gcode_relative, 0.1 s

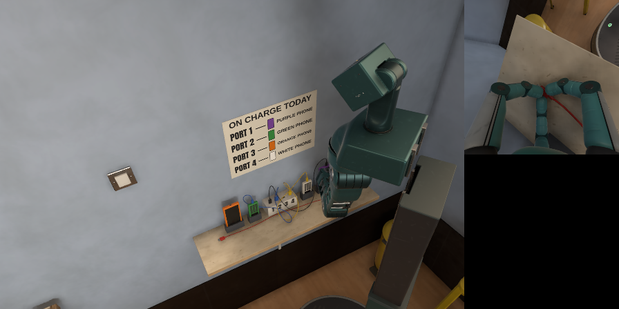R 185 -461 4, -24 -35 -90, 52 74 -43, 9, tips 0 -7 137, 14 8 137, -13 8 137. Base. Camera -116 713 1285, 51 -57 -65, -81 -58 -12

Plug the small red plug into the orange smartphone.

G91 G1 X0.0 Y0.0 Z0.0 A0.0 B0.0 C0.0 S0.0
M100 (thumb) 0.0 5.9 -5.0
M100 (index) -8.0 -4.0 -7.0
M100 (middle) 8.0 -4.0 -7.0
